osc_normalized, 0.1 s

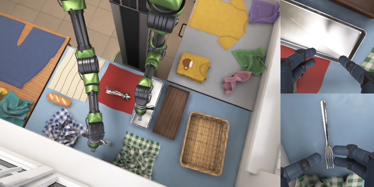R 696 79 78, 1 0 -100, -100 2 -1, 20, tips 0 -19 130, 12 18 130, -12 18 130. L 428 260 102, 0 0 -100, 97 26 0, 45, tips 0 31 146, 12 -30 147, -12 -30 147. Base. Camera 583 305 1268, -22 -8 -97, -36 93 1

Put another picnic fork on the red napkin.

[0.001, 0.002, -0.016, 0.000, 0.000, 0.000, 0.69, 0.000, 0.000, 0.000, 0.000, 0.000, 0.000, 0.000, 0.000, 0.000, 0.000, -0.002, -0.014, 0.000, 0.000, 0.000, 0.29, 0.000, 0.000, 0.000, 0.000, 0.000, 0.000, 0.000, 0.000, 0.000, 0.000, 0.000, 0.000]
